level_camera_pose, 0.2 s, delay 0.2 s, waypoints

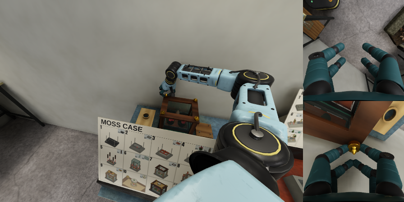R 97 489 583, -7 94 34, -98 0 -20, 18, tips 18 -16 130, 19 19 131, -19 4 127, -19 -6 127. L -551 400 -23, 0 100 0, -84 0 -55, 36, tips 19 26 131, 19 -26 131, -19 -26 131, -19 26 131. Base. Head -39 44. Camera 697, 0 70 72, 100 0 0
R524622396493594534402500480018t500500500i500500500m500500500r500500500 L362600244500600500416500445036t500500500i500500500m500500500r500500500 B500500500 E500500

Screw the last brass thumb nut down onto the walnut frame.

R528622395524594525427500569004t500525487i500462477m500475483r500524484 L362600244500600501416500445036
